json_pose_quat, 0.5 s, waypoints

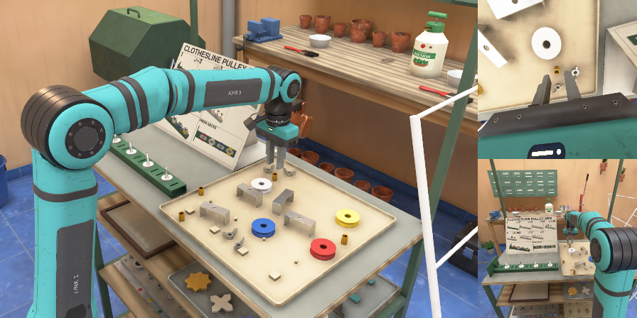R 704 87 63, 0 0 -100, -7 100 0, 27. Camera -21 -685 667, 53 69 -49, 80 -61 2
{"arm": {"position": [0.704, 0.087, 0.063], "rotation": [0.001, -0.038, 0.999, -0.001], "gripper": 0.027}}

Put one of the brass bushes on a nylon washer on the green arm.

{"arm": {"position": [0.706, 0.085, 0.027], "rotation": [0.001, -0.037, 0.999, 0.001]}}
